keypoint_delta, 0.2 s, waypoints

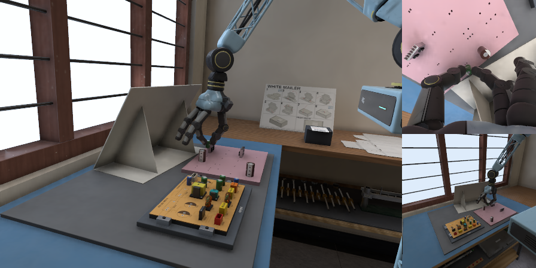R 41 240 937, -7 100 -4, -89 -8 -45, 10, tips 0 -18 175, 30 104 172, 0 15 177, -30 104 171. Base. Camera 330, 1 23 97, 100 -6 0

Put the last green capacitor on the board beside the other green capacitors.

R499474459491499495509501504t500508497i500493503m500487495r500494503 B500500500
